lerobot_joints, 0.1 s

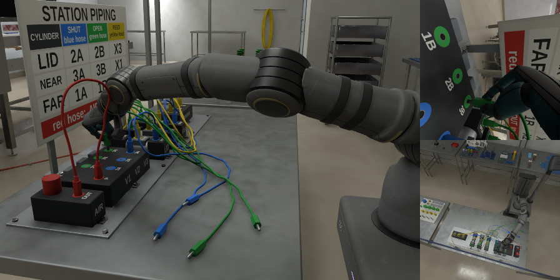R joints -14 68 -54 49 27 29 -20, 715 -175 82, 4 -61 -79, 100 -2 6, 1, tips 8 29 105, 14 47 106, 6 38 53. Torso joints 530. Base. Camera 298 604 357, 19 -93 -31, -98 -20 0
{"j1.pos": -14.2, "j2.pos": 68.2, "j3.pos": -54.0, "j4.pos": 49.3, "j5.pos": 26.7, "j6.pos": 29.5, "j7.pos": -20.5, "grip.pos": 1, "thumb_x.pos": 7.7, "thumb_y.pos": 28.9, "thumb_z.pos": 104.5, "index_x.pos": 13.6, "index_y.pos": 47.3, "index_z.pos": 106.4, "middle_x.pos": 5.6, "middle_y.pos": 37.8, "middle_z.pos": 52.7, "t1.pos": 530.1, "forward.pos": 0.0, "left.pos": 0.0, "turn_left.pos": 0.0}

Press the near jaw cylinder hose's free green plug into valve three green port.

{"j1.pos": -15.8, "j2.pos": 68.4, "j3.pos": -55.3, "j4.pos": 51.5, "j5.pos": 26.4, "j6.pos": 27.8, "j7.pos": -19.2, "grip.pos": 0, "thumb_x.pos": 16.1, "thumb_y.pos": 62.2, "thumb_z.pos": 87.8, "index_x.pos": 20.5, "index_y.pos": 13.4, "index_z.pos": 86.5, "middle_x.pos": 5.6, "middle_y.pos": 37.8, "middle_z.pos": 52.6, "t1.pos": 529.9, "forward.pos": -0.1, "left.pos": 0.2, "turn_left.pos": 0.0}
